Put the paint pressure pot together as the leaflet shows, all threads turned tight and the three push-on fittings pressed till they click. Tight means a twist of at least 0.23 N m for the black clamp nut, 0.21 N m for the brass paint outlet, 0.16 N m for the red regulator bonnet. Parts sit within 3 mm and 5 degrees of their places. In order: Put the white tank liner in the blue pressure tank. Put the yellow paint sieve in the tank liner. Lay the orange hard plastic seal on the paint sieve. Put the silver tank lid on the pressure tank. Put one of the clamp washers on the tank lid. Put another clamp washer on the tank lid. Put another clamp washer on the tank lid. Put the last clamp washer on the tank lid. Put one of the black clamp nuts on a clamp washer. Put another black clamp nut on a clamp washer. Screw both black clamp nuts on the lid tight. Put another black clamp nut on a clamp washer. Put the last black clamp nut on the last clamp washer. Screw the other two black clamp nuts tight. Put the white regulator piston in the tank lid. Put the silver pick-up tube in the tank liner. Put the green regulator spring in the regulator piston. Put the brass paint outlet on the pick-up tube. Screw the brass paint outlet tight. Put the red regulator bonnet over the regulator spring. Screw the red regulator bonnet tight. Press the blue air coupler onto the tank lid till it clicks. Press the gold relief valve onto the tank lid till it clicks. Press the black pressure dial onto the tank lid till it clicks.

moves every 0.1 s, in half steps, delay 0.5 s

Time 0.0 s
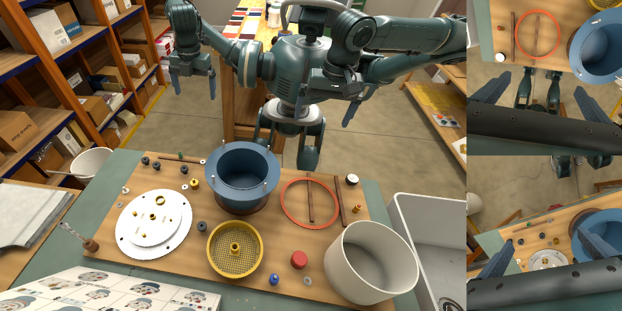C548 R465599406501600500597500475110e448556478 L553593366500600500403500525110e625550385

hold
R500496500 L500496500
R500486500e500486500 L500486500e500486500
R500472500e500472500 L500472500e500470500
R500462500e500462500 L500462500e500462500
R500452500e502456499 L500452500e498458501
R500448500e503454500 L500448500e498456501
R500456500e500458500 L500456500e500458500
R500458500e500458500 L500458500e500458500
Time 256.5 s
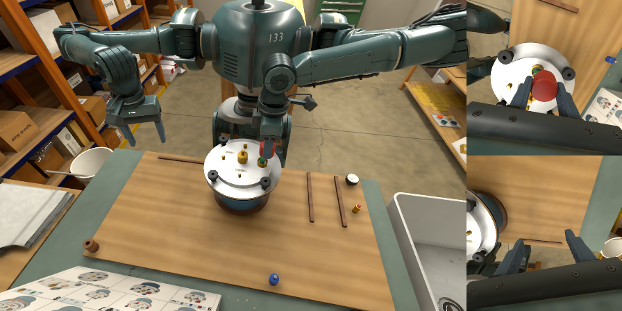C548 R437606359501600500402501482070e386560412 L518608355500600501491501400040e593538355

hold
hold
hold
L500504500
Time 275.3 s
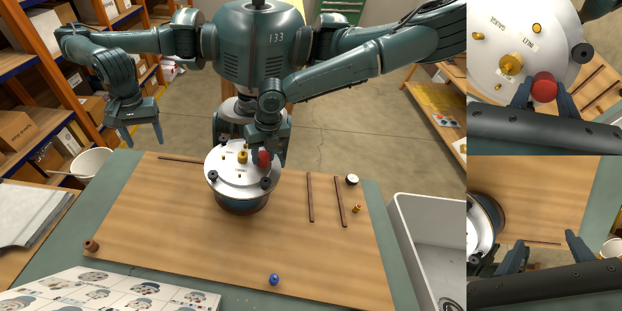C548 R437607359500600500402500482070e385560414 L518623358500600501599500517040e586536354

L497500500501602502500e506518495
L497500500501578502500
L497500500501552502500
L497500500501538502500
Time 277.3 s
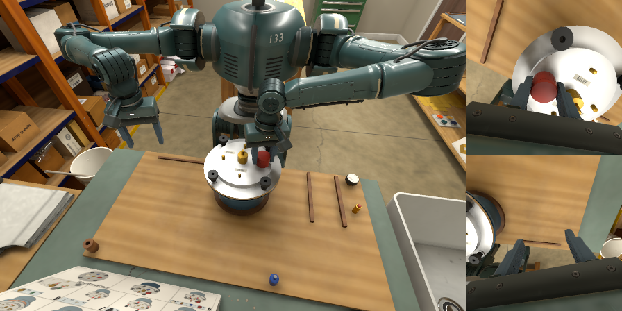C548 R437607359500600500402500482070e385561414 L518623357500600501400500497040e591550350

L501500502500536500500
L501500502501536502500
L501500502503526500510
L501500502502478499508e498494501
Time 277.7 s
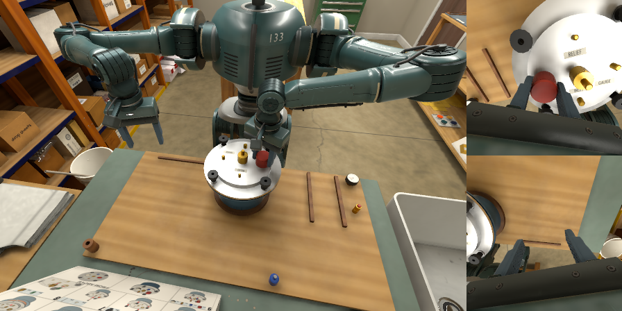C548 R437607359500600500402500482070e385560414 L518623357500600501423500564040e591552349

L500500500500426500500
L499500498500402500500
L500500500500398500500e500488503
L500500500500398500500
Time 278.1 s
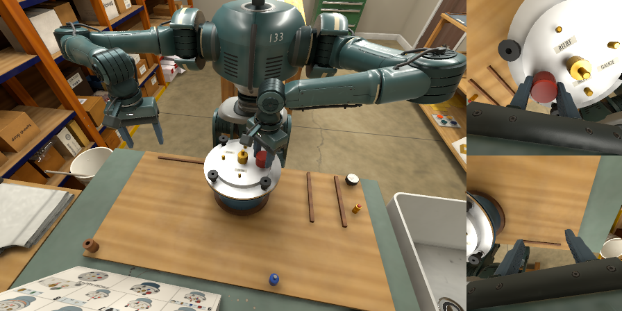C548 R437607359500600500402500482070e385560414 L518623357500600500444500583040e591553349

L500500500500400500500
L500500500500400500500e497488502
L500500500500398500500
L500500500500400500500
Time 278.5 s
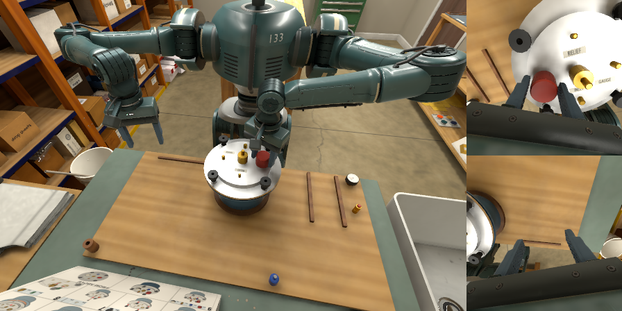C548 R437607359500600500402500482070e385561414 L518623358500600501415500553048e591552349

L500500500502400499500e495486504
L500500500502398499500
L500500500499400498500
L500500500499400498500
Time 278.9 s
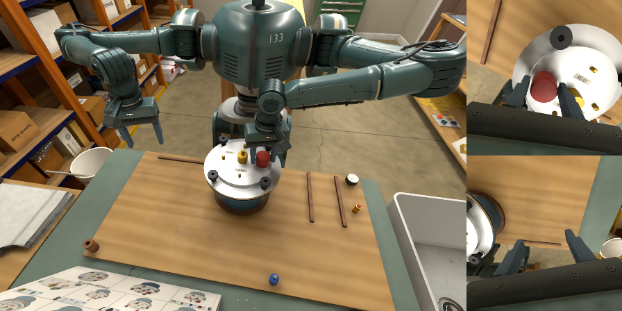C548 R437607359500600500402500482070e385561414 L518623358500600501402500479048e591550350

L500500500500414500488
L500500500500484500500e498494501
L500500500500560500500
L500500500500594500500
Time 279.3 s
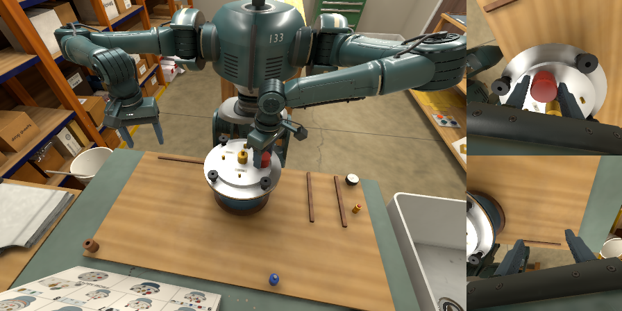C548 R437607359500600500402500482070e385561414 L518623358500600501444501417048e590547351

L500500500500600500500
L500500500501600502496e503510498
L500500500501598502500
L500500500500466500500
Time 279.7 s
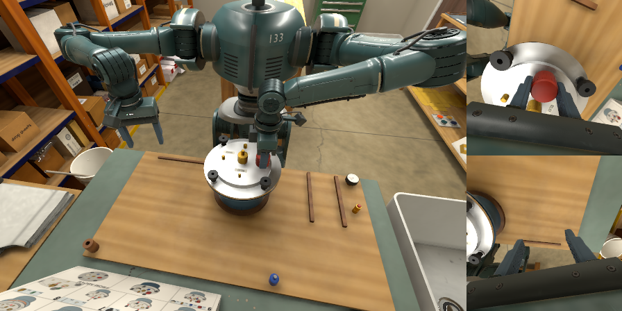C548 R437607359500600500402500482070e385561414 L518623358500600501490501401040e589545351

hold
hold
hold
hold
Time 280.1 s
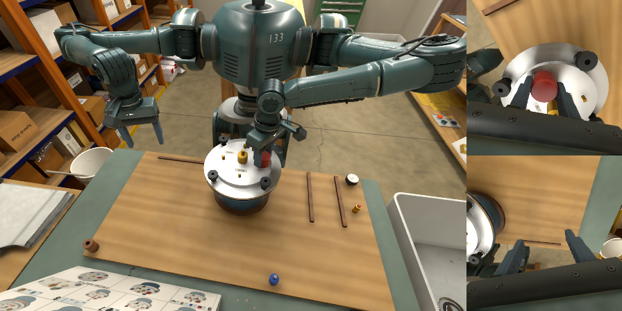C548 R437607359500600500402500482070e385560414 L518623358500600501426501433040e590548350

L500500500502516499500
L500500500502532499500
L500500500500538500500
L498500501500538500500
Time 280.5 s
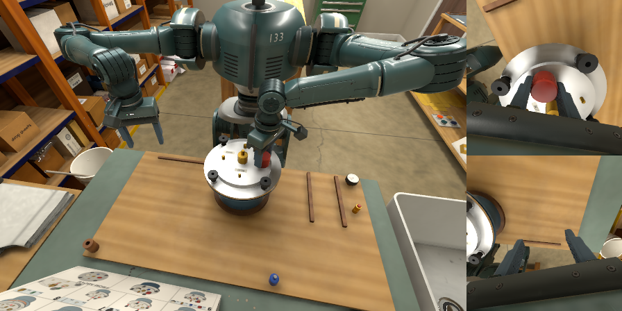C548 R437607359500600500402500482070e385560414 L518623358500600501437500423040e590548350

L498500501502524499500
L498500501500510500500
hold
hold
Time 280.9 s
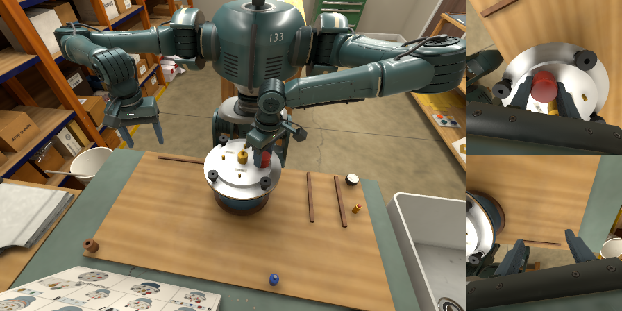C548 R437607359500600500402500482070e385560414 L518623358500600501428500430040e590549350

L500500500500502500510
hold
hold
L500500500
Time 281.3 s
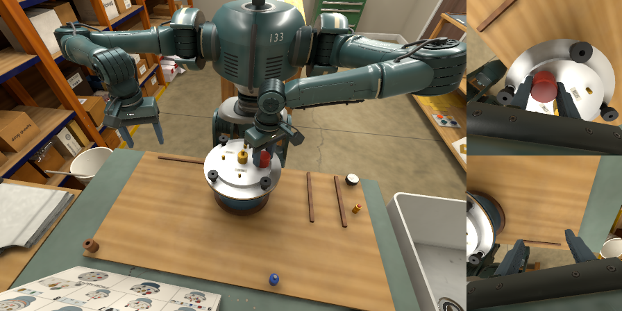C548 R437607359500600500402500482070e385560414 L518623358500600501417500444040e590549350

L500496500
L500486500
L499470498500500500479
L499450496
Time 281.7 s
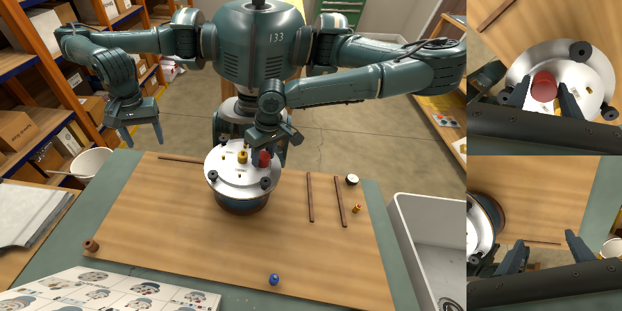C548 R437607359500600500402500482070e385560414 L518623358500600501417500444050e591549350

L500440480
L497436458499502498500
L498458440e499484506
L499490420500502500500e497502500
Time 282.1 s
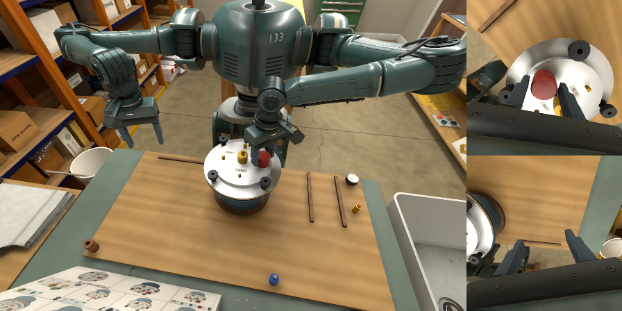C548 R437607359500600500402500482070e385560414 L518621358500600501417500445050e591549350

L499514407e494520492
L499530407500502500500e486526488
L499536410
L499538407497502500500
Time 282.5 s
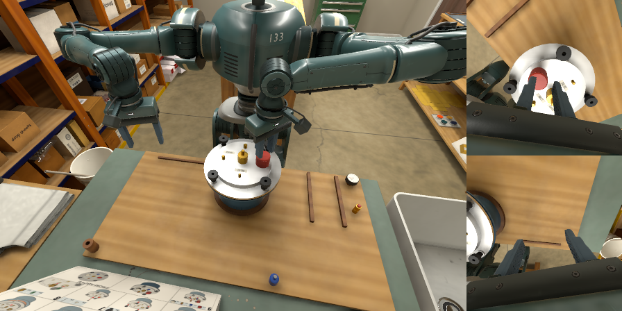C548 R437607359500600500402500482070e385560414 L517609352501600501416501445029e592544352

L499540407497502500500
L501544408
L504548413
L506554417497502500500
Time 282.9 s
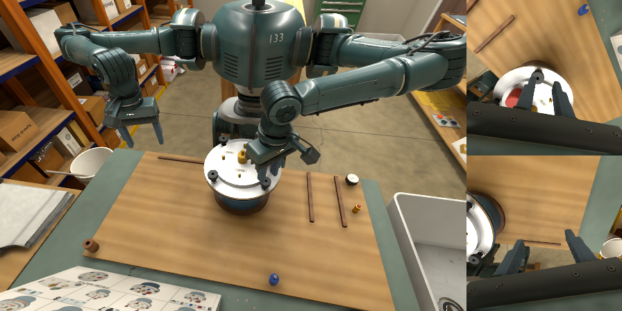C548 R437607359500600500402500482070e385561414 L517611334500600501416501446029e590547351

L511562423
L514570431
L516576440500502500500
L517578448
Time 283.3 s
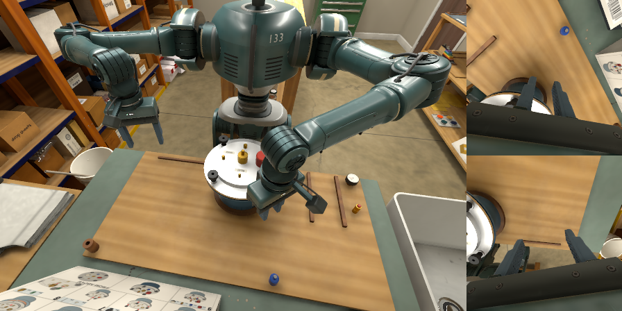C548 R437607359500600500402500482070e385561414 L517620314501600501415501447029e584554347

L513568463497502500500
L508550477
L505528489
L500510497
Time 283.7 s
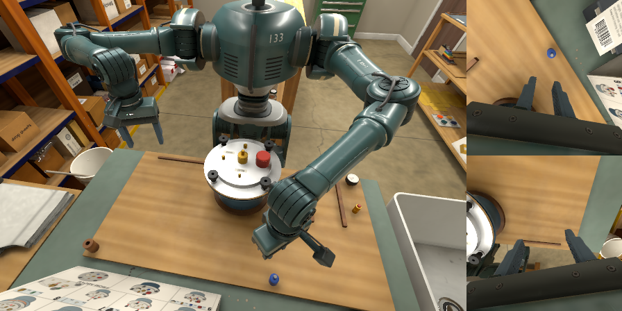C548 R437607359500600500402500482070e385561414 L520633297501600501415501448029e576564345

hold
hold
hold
Re500492500 L497506500500500500489
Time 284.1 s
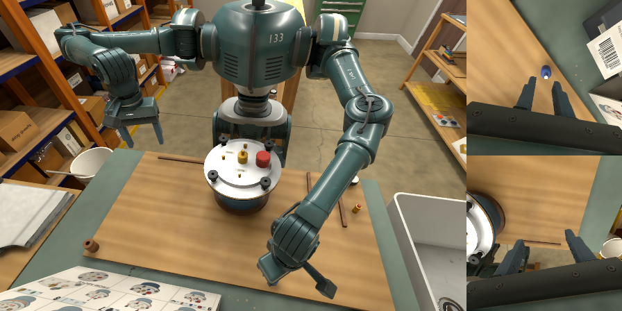C548 R437607359500600500402500482070e385561414 L523648288501600500414501449029e568574345

L496514501
L494524502
L496532501501500502500
L497530500
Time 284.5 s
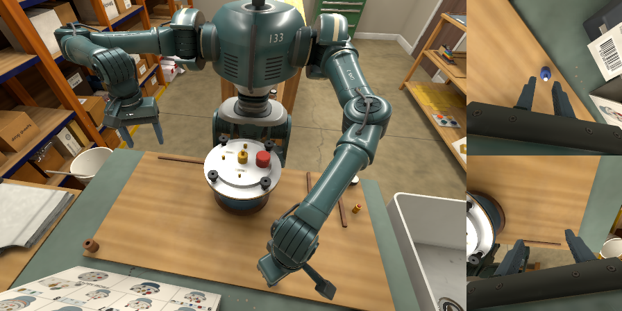C548 R437607359500600500402500482070e385561414 L523649288501600500414501449029e568575345

L498526501
L498520501
L500514500
hold
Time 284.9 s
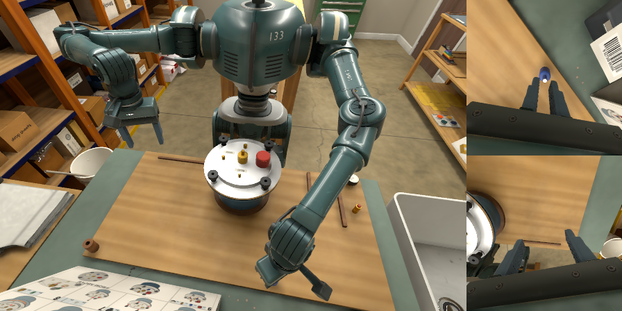C548 R437607359500600500402500482070e385560414 L522652288501600500414501449018e566577346

L500502500
L500500500498500501482
hold
hold
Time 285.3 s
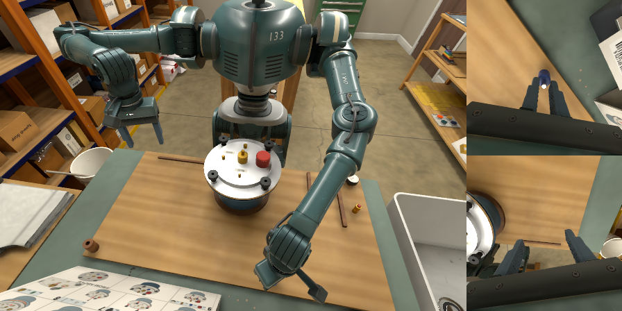C548 R437607359500600500402500482070e385560414 L522658288500600501414500449018e564580346

hold
hold
hold
L500488500
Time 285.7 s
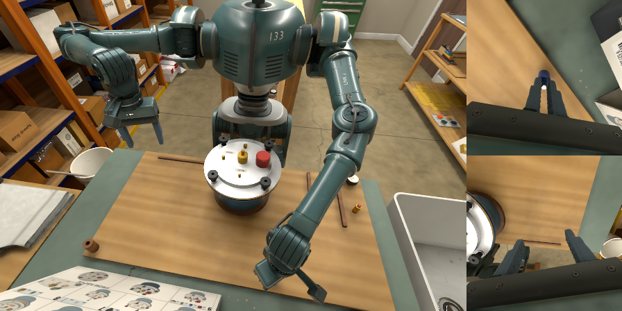C548 R437607359500600500402500482070e385560414 L522658288500600500414500449009e564581346

L500472500
L500446500
L498422504
L497408510
L494406519
L488410535
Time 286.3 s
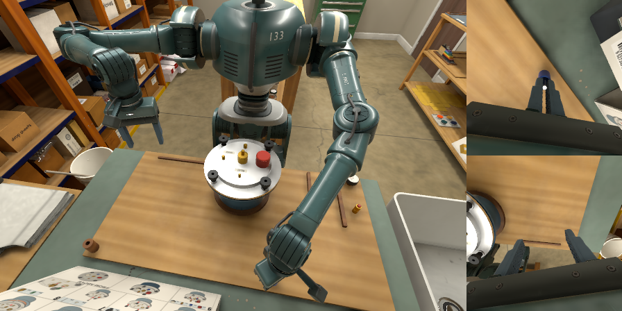C548 R437607359500600500402500482070e385560414 L522657288500600500414500449007e565580346

L485418551
L482430567
L480442578
L476450584e523458508
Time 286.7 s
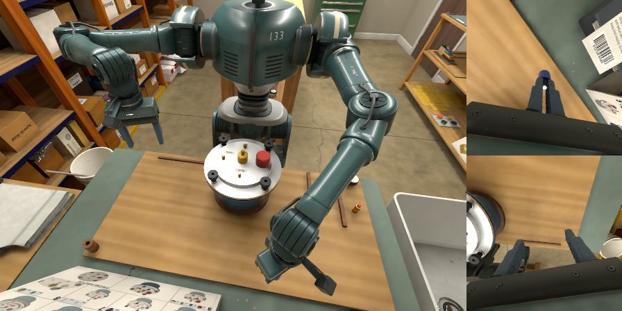C548 R437607359500600500402500482070e385560414 L522644289499600500414499449007e570571345

L475456589e519460509
L478460592e516466508
L479462591503500500500e510472507
L481466593e509472509
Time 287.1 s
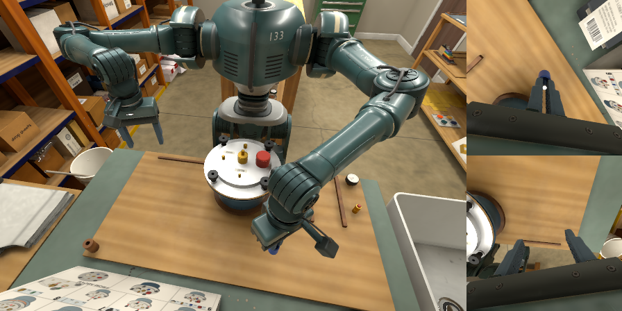C548 R437607359500600500402500482070e385560414 L518623300500600499414499449007e578559346

L484468595e504470509
L487466595
L487468595
L487470598
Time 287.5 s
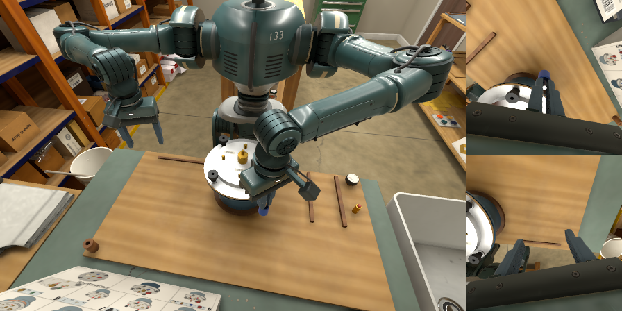C548 R437607359500600500402500482070e385559414 L514614317500600499414500449007e583551348

L486472597
L487478595
L488488593e476472508
L490510576
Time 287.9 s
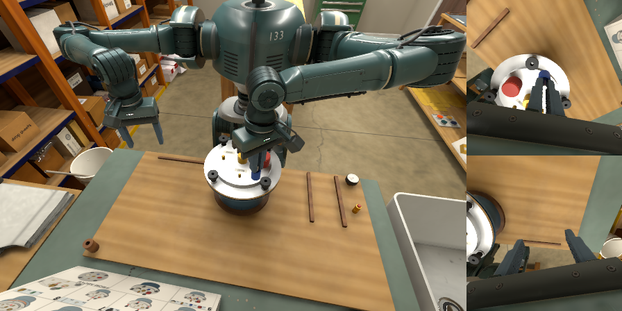C548 R437607359500600500402500482070e385560414 L510607337500600500414500449007e585544350

L492532557
L496540532
L498534511
L500518503
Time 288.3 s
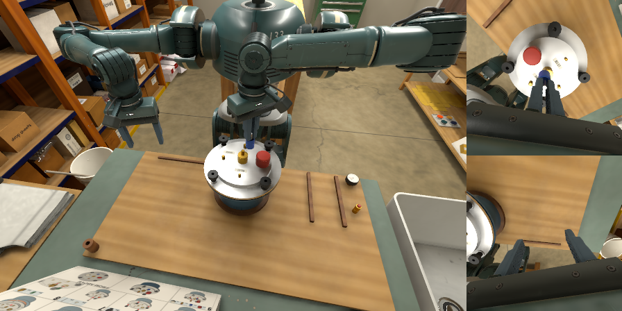C548 R437607359500600500402500482070e385560414 L507600362500600500414500449007e582538351

hold
L500500500
hold
hold
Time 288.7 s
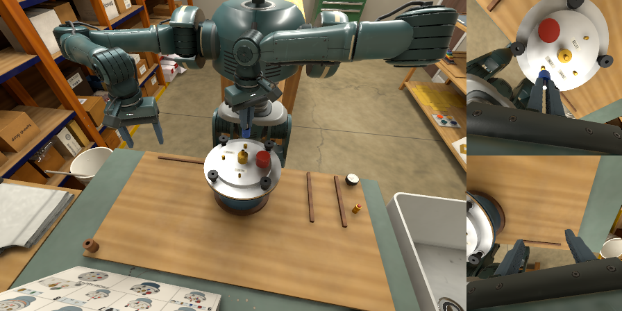C548 R437607359500600500402500482070e385560414 L505605374500600500414500449007e576537351

L500506500
L500512500
L501522502
L503530500
L501530502
L501528502
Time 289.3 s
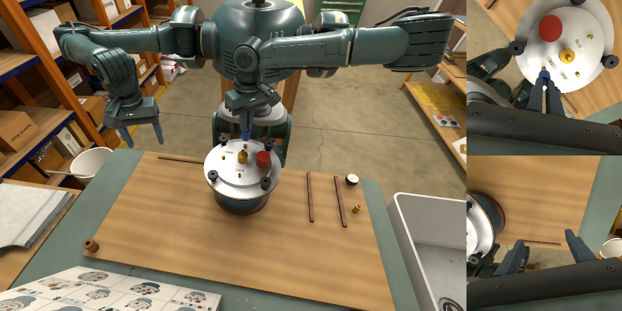C548 R437607359500600500402500482070e385560414 L505607375500600500414500449007e576538351

L500524500
L500520500
L500520500
L500520500e494502499
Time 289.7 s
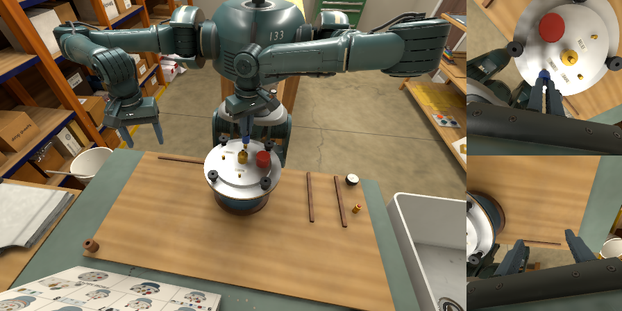C548 R437607359500600500402500482070e385560414 L506611375500600500414500449007e575541350

L500524500
L502530499
L502536499
L502534499
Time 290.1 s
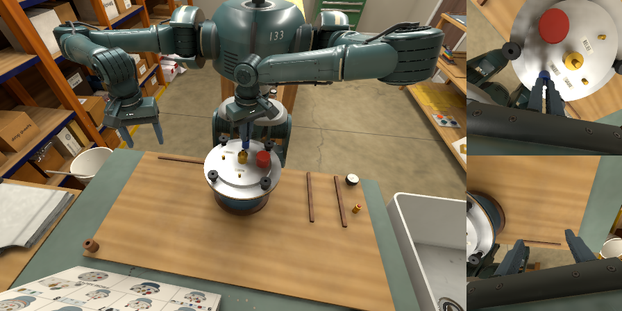C548 R437607359500600500402500482070e385560414 L506617375500600500414500449007e574543349

L502536499
hold
L502530499
L502524499
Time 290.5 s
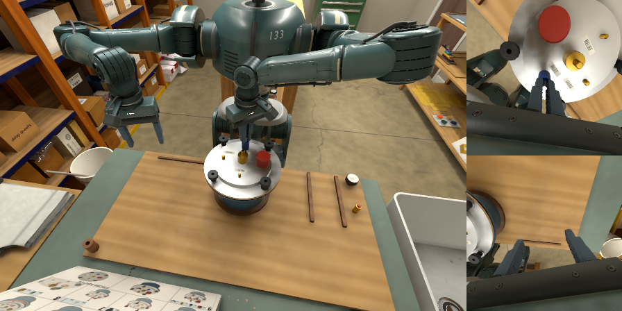C548 R437607360500600500402500482070e385559414 L505618375500600500414500449008e573543349

L502514499
L502506499
L502500499
L502496499
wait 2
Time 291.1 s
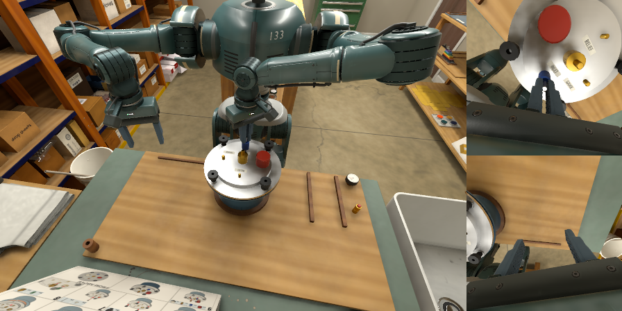C548 R437607359500600500402500482070e385560414 L505619375500600500414500449007e573543349

L500500500
hold
hold
hold
L500500500500500500515
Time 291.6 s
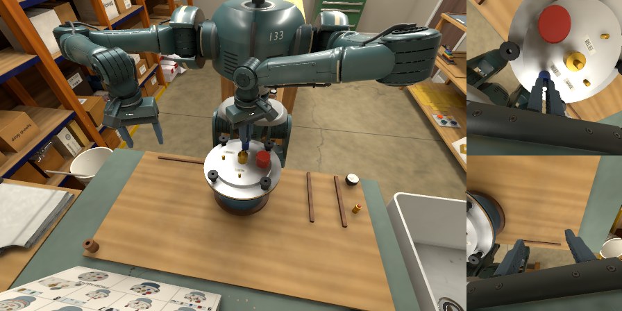C548 R436607359500600500402500482070e385560414 L505619375500600500414500449007e573543349

hold
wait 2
L502496499
L502484499
L506468498500500500514
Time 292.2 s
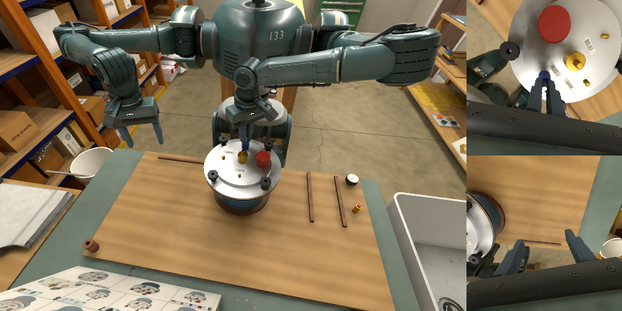C548 R437607359500600500402500482070e385559414 L505619375500600500414500449014e573543349

L514450492
L531446488
L554462479500498500500
L573488472
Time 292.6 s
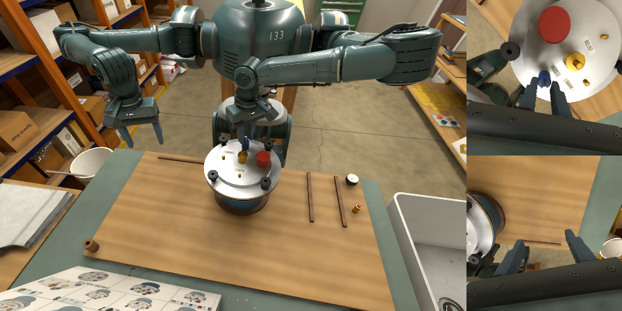C548 R437607359500600500402500482070e385559414 L506618375500600500414500449022e573543349

L585516468
L590538465e599532525
L590546465e599536532
L589546466e597540539
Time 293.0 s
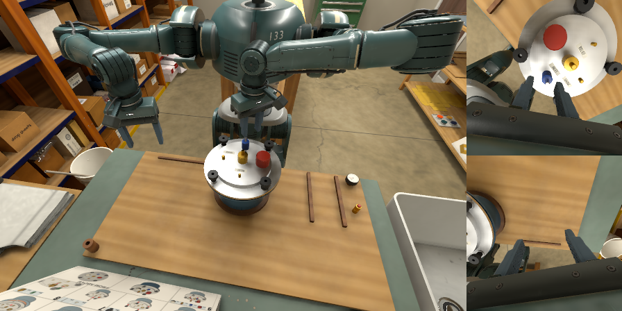C548 R436607359500600500402500482070e385559414 L511608373500600500414500449036e580539351

L589546466e593540547
L590548465e586540554
L589546466
L589546466
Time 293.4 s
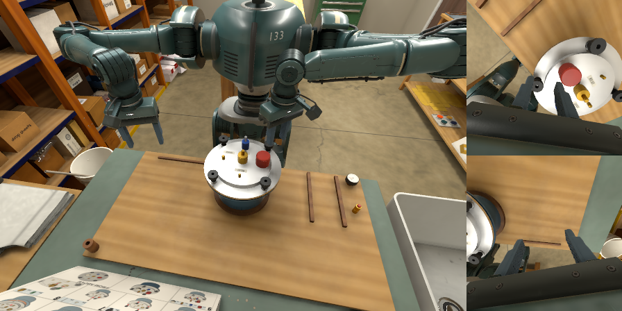C548 R437607359500600500402500482070e385560414 L527611367500600500414500449036e601544355

L589546466
L590546465
L590546465
L588546464
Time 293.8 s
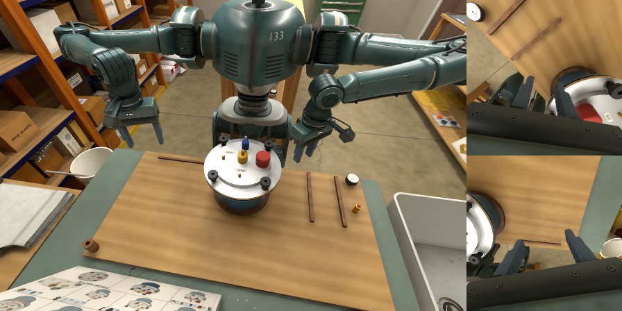C548 R437607359500600500402500482070e385560414 L550623358500600500414500449036e621553366

L588548464
L586548465
L579550470
L564548476
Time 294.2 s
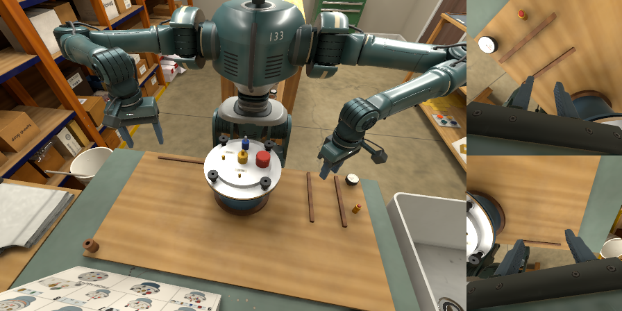C548 R437607359500600500402500482070e385560414 L570633350500600500414500448036e635562381

L542538482e503502500
L520524490e499498496
L506510495e500500497
Le502500499
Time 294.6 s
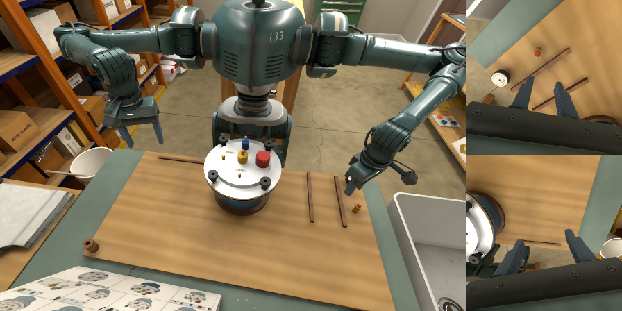C548 R437607359500600500402500482070e385560414 L589644343500600500414500448036e642567392

hold
hold
hold
L499504498500500500489
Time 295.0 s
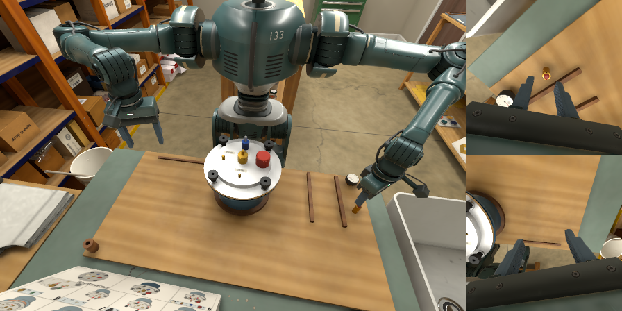C548 R437607359500600500402500482070e385559414 L597651340500600500414500448036e642567393

L499512498
L498520497500502500500
L495526496
L498528497
L499528498
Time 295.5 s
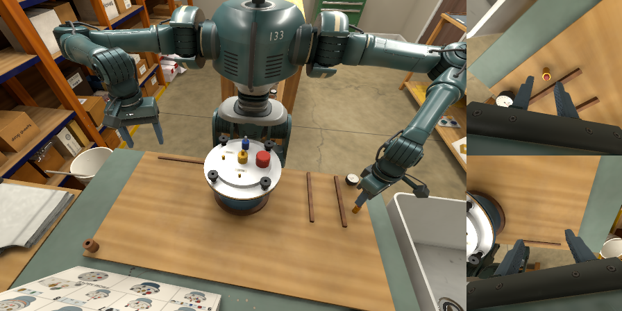C548 R437607359500600500402500482070e385560414 L597651340500600500414500448036e642567393

L500526500
L500524500
L500518500
L500512500
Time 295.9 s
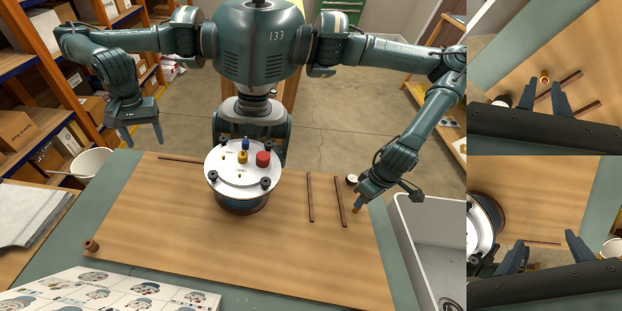C548 R437607359500600500402500482070e385560414 L597656339500600500414500449025e641568391

L500504500
hold
L500500500500500500483
hold
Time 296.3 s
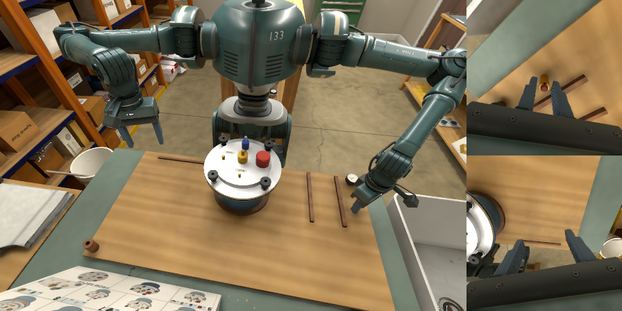C548 R437607359500600500402500482070e385560414 L597661339500600500414500449025e640569388

hold
hold
hold
hold
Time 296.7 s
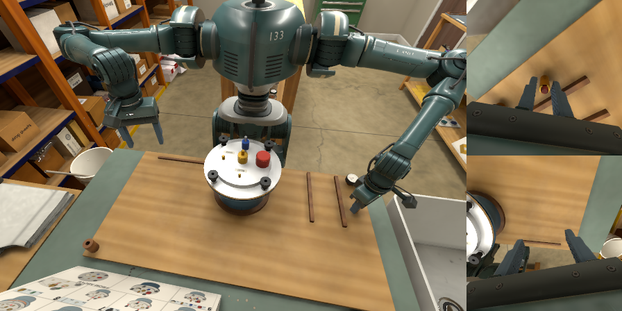C548 R437607359500600500402500482070e385560414 L597662339500600500414500449025e640569388

L497486500
L494470499
L481448501
L465432503
L444426504
